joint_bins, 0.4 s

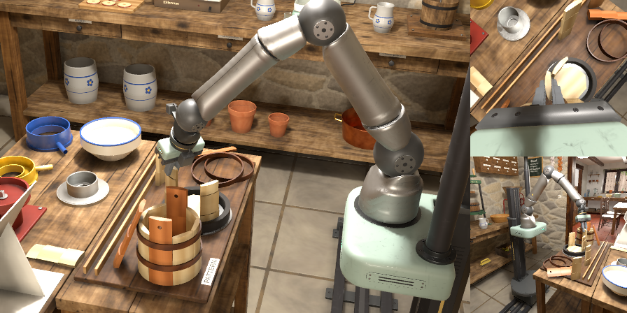R joints -15 29 -6 108 -38 32 86, 592 19 186, 32 -32 -89, -70 -71 0, 11. Torso joints 501. Base. Camera 187 1356 1042, 15 -85 -50, -98 -20 4

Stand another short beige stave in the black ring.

128 129 126 132 126 123 131 0 128 128 128 128
